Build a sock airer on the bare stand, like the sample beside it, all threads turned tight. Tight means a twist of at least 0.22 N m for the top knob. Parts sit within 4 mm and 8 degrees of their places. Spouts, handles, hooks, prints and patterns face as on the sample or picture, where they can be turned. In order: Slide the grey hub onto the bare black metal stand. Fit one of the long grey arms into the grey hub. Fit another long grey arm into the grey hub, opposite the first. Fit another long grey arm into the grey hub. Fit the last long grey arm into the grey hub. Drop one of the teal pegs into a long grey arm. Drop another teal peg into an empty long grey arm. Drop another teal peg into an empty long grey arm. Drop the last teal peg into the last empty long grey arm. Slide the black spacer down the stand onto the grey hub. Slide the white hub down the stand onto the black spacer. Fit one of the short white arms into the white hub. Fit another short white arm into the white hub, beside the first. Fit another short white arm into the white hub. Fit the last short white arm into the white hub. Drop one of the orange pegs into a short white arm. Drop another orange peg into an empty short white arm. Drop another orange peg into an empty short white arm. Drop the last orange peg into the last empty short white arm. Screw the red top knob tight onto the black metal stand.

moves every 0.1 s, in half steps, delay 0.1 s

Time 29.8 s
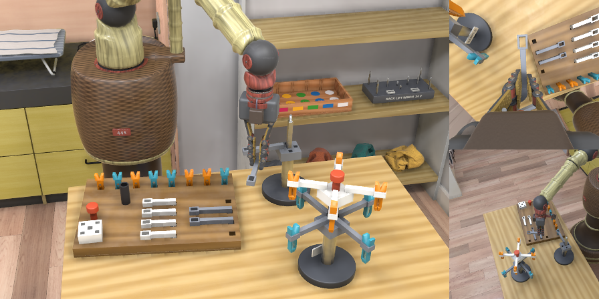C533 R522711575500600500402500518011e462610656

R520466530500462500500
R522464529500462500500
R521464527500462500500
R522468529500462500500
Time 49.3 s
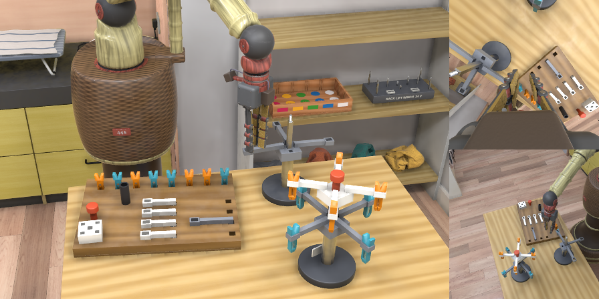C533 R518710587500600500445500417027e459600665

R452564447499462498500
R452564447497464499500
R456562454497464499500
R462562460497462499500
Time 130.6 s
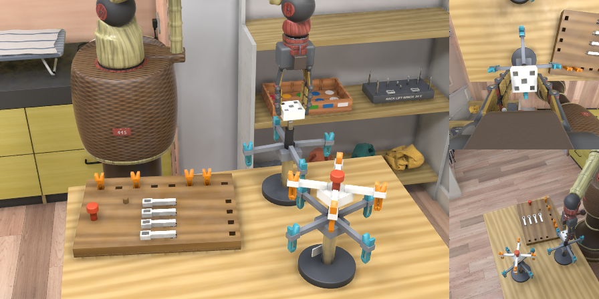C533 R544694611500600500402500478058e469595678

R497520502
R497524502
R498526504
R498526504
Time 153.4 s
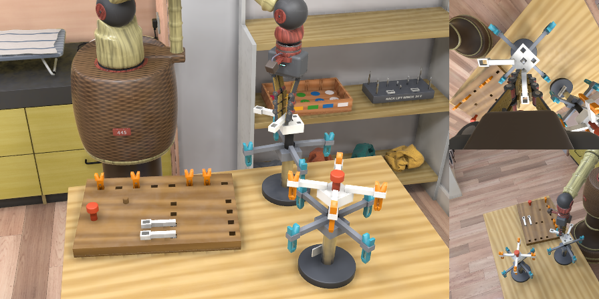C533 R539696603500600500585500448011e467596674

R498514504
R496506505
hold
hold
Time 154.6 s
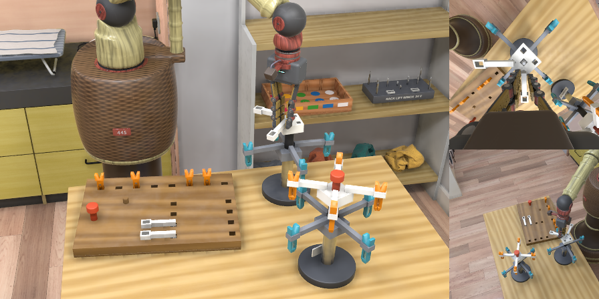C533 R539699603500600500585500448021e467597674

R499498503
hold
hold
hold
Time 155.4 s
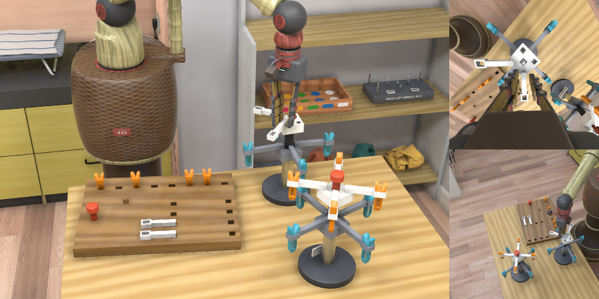C533 R539697603500600500585500448024e467596674

R485470495500508500500
R472480484500514500500
R448490468500520500500
R427500455500526500500
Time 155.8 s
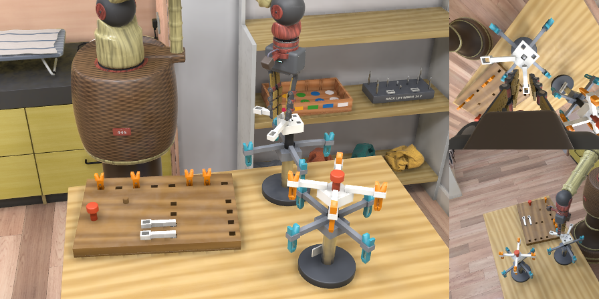C533 R536692601500600500582500443024e465594674

R414510449500526500500
R411518444500526500500
R412528445500526500500
R413538447500524500503
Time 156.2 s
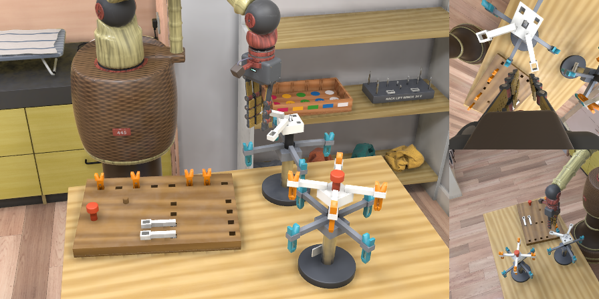C533 R520694589500600500570500429024e457594669

R416544448498524501500
R417548447498524501500
R418552448498522501500
R419554450498522501500
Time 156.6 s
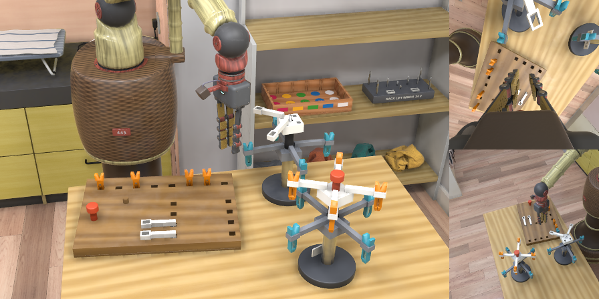C533 R502704577500600500556500417026e451597662

R419554450498522501500
R420554452498522501500
R422556451500524500500
R423558453500524500500
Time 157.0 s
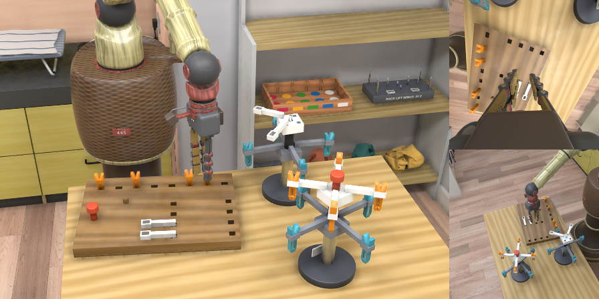C533 R485717565500600500541500409027e445604653

R427562455498524501500
R433562461497524499500
R447560469497526499500
R459556478498526501500
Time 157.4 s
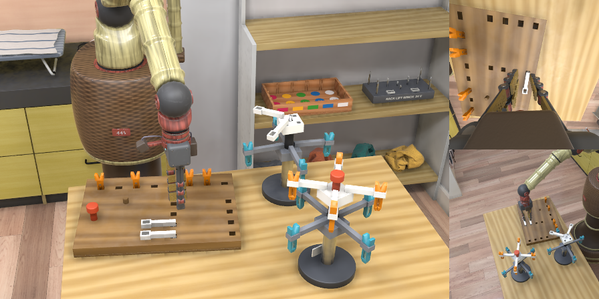C533 R470731555500600501524501403027e439614644

R476550486498520501500
R487544494498514501500
R493532500
R497522502
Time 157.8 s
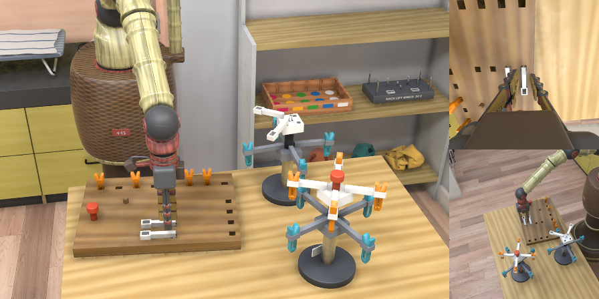C533 R464743551500600501509501400027e437622639

hold
hold
hold
hold
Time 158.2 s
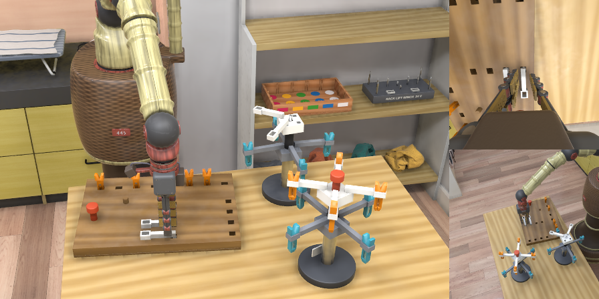C533 R464746551500600500508500400027e437623638

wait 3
R498510504
R499522505499500498479
R499526505
R498518504
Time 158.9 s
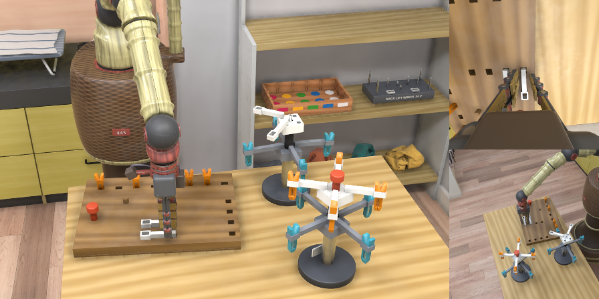C533 R464749551500600500508500400027e437625638

R498510504
hold
hold
hold
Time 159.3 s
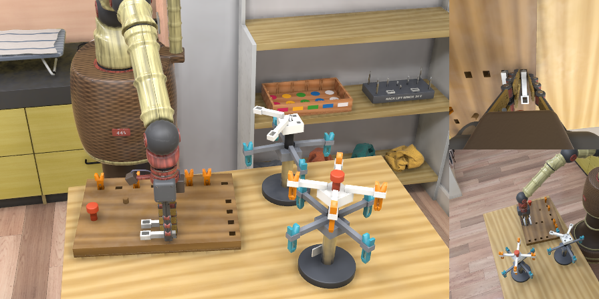C533 R464752551500600500508500400015e437626637

hold
hold
R499484503
R499470503
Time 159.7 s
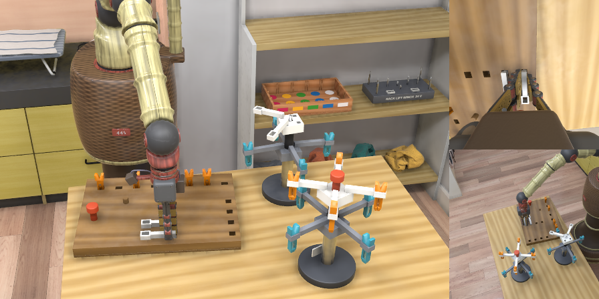C533 R464752551500600500508500400011e437626637

R497454502
R498446504500502500500
R503438505500508500500
R509440511501514502500
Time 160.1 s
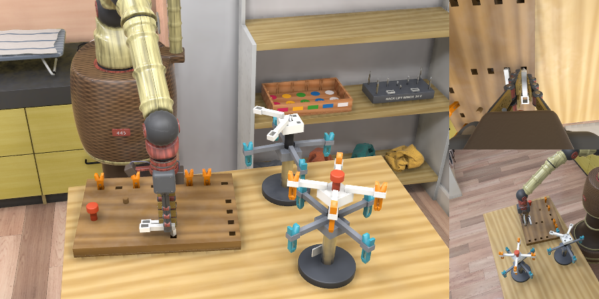C533 R464744551500600499507499400011e437621639

R521440520501522502500
R533440529502532499500
R546438538502536499500
R552438544500536500500
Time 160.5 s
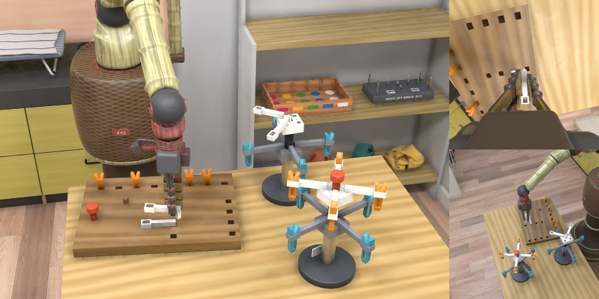C533 R469732555500600500491500400011e438613644

R555440546500536500500
R555440546502538499500
R554442547502538499500
R554440547502536499500
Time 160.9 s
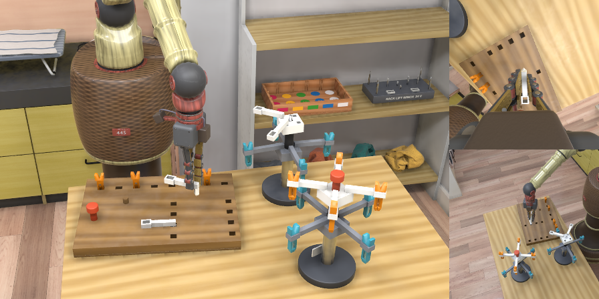C533 R481719565500600500464499407011e443604652

R555440546499536498500
R555442546500536500500
R554444547502536499500
R555444546502538499500
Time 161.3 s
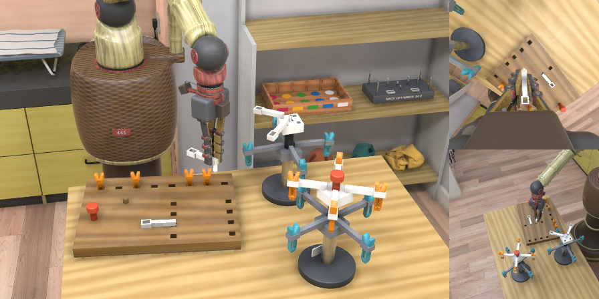C533 R493707575500600499440499420011e447597661

R554446547502538499500
R555446546502536499500
R554448547502536499500
R555452546499538498500
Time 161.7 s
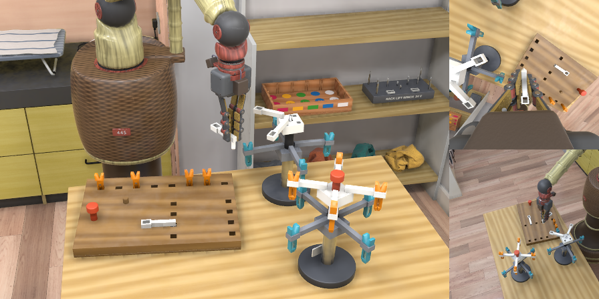C533 R505696585500600500420500440011e451592668

R555456546499538498500
R554460547500536500500
R554468547502536499500
R555474546502536499500
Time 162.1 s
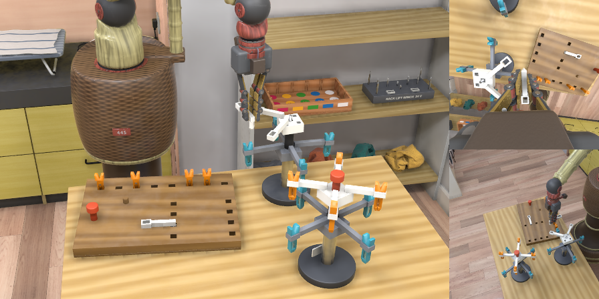C533 R517687594500600499407499464011e454588674

R555480546502536499500
R554484547499538498500
R555490549499538498500
R555494549501536497500
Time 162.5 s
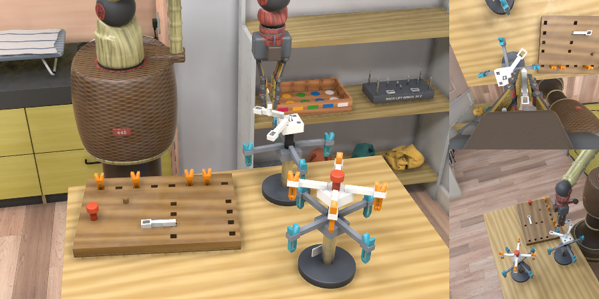C533 R530684604500600500400500491011e459588679

R553498546502536499500
R552502544500538500500
R548506541500538500500
R539510538501536497500
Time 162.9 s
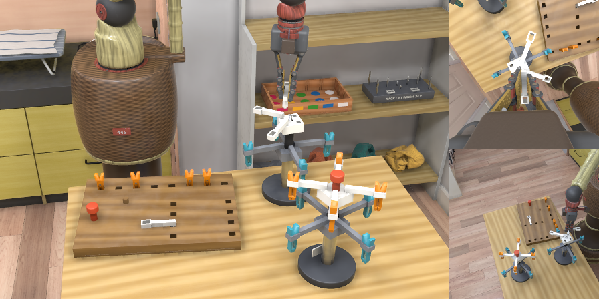C533 R542684614499600500402499519011e465589682

R526514529501536497500
R519516521499534498500
R513518513500528500500
R505518509500520500500
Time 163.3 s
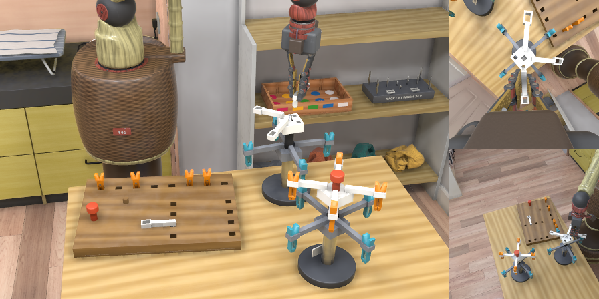C533 R549687620500600500410500544011e469591684

R500514504
R497508502499502498500
hold
hold
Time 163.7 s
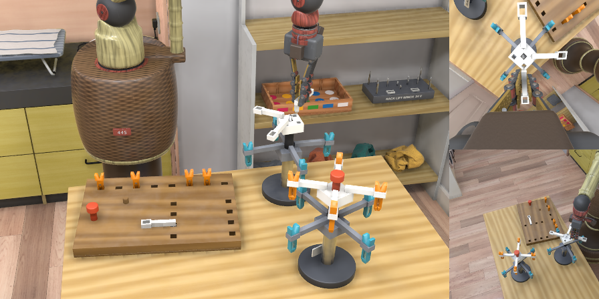C533 R550691621500600500415500552011e470592684

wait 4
R498496504
hold
hold
hold
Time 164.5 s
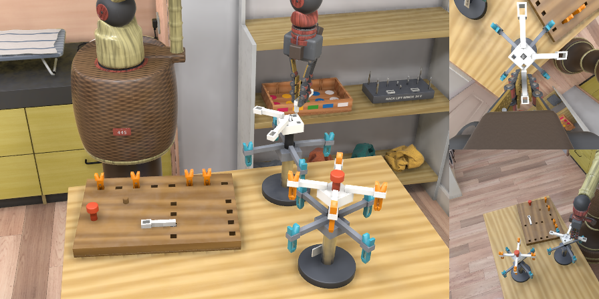C533 R550691621500600500415500552011e470592684

R494500497500502500500
R490502492
R491502493502502499500
R494502497
R496506500
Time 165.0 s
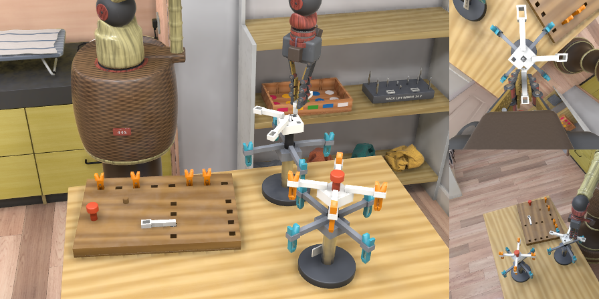C533 R549692619500600500415500553011e470593683

R497510502
R497516502
R495522503
R495520503
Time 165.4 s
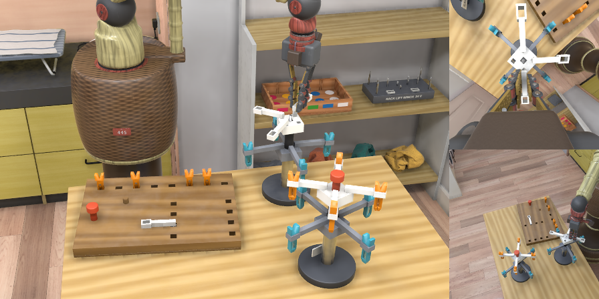C533 R549695619500600500415500553011e470594682

R498514504
R498506504
hold
hold
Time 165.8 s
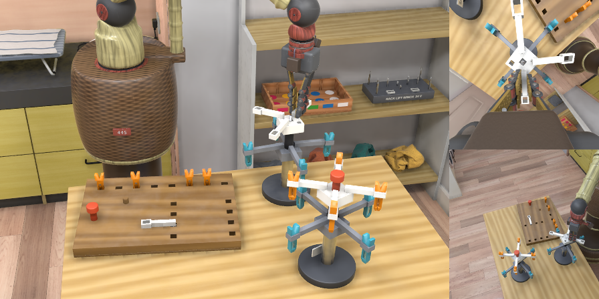C533 R549699619500600500415500553011e471595682

hold
R498496501500500500513
hold
hold
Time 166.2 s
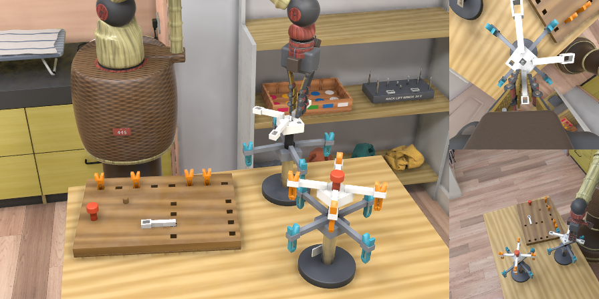C533 R549699619500600500415500553011e471595682

hold
hold
hold
hold
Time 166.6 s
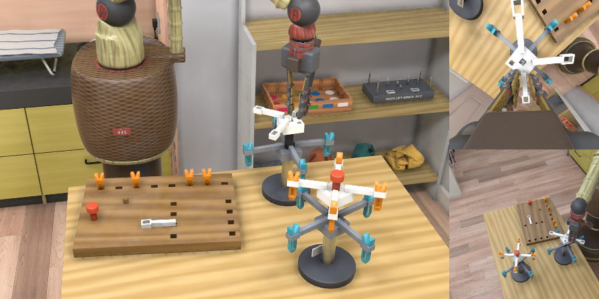C533 R549699619500600500415500553024e471595682

hold
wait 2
R498486504
R497472502
R497462502
